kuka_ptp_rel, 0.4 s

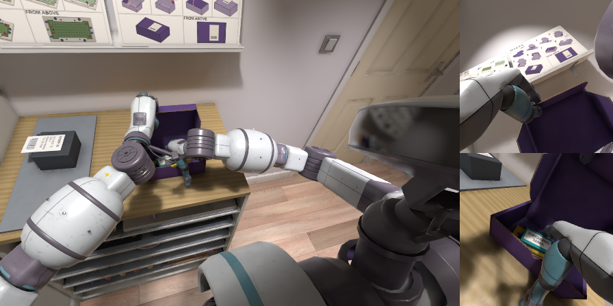R joints 79 14 -72 108 27 -92 68, 633 177 898, -4 3 -100, 98 19 -3, 119, tips 21 -27 144, 30 143 146, 5 144 147. L joints 49 64 -34 130 -12 -41 81, 721 238 1115, 79 -21 -57, -58 4 -81, 0, tips 21 -49 152, 31 -67 154, 6 -68 153. Torso joints 469. Base. Camera 81 272 1630, 59 -32 -74, -33 -93 14

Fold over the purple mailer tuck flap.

R: PTP_REL {A1 0.16, A2 -0.11, A3 0.08, A4 -0.20, A5 0.09, A6 -0.02, A7 -0.12}
R: SET_middle({middle_x 0.8, middle_y -1.2, middle_z 0.2})
L: PTP_REL {A1 -1.76, A2 -0.34, A3 -0.49, A4 -0.80, A5 -3.42, A6 0.89, A7 2.01}
L: SET_thumb({thumb_x 0.7, thumb_y -1.3, thumb_z 0.0})
SET_torso({t1 -1.2})
